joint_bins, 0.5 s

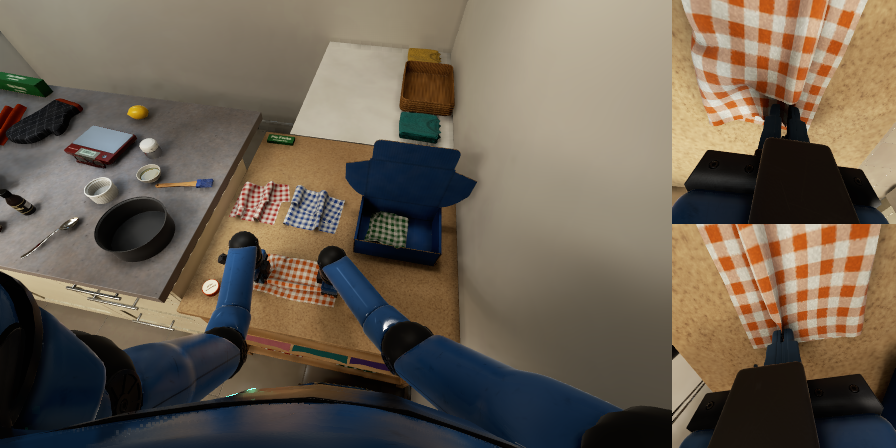R joints -36 24 47 0 -71 -48, 457 62 19, 0 0 -100, 100 -9 0, 2. L joints 13 11 66 0 -77 -109, 475 308 18, 1 0 -100, -100 10 0, 12. Torso joints 835. Base. Head 7 56. Camera 100 8 948, 55 7 -83, 12 -99 0

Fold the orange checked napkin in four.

128 128 128 128 128 128 11 133 129 125 128 130 123 71 128 128 128 128 128 128
